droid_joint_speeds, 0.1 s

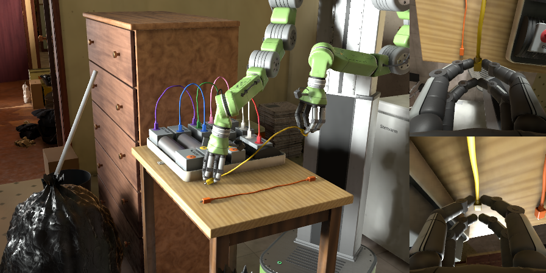R joints -4 12 36 31 15 -85 -10, 594 -203 29, 14 -15 -98, 75 66 0, 7, tips 18 -12 147, 18 12 147, -18 8 147, -18 -8 147. L joints -37 -60 84 77 36 -113 139, 326 24 169, 13 -7 -99, -42 -91 1, 9, tips 18 12 147, 18 -13 146, -18 -6 144, -18 7 144. Torso joints 813. Base. Camera 1769 576 636, -78 -54 -31, -57 82 0

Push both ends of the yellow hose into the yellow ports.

[0.00, 0.00, 0.00, 0.00, 0.00, 0.00, 0.00, 0.96, 0.000, 0.027, -0.010, 0.000, -0.023, -0.016, 0.000, 0.025, -0.009, 0.000, -0.025, -0.009, 0.00, 0.00, 0.00, 0.00, 0.00, 0.00, 0.00, 1.00, 0.000, 0.000, 0.000, 0.000, 0.000, 0.000, 0.000, 0.000, 0.000, 0.000, 0.000, 0.000, 0.000, 0.000, 0.000, 0.00]
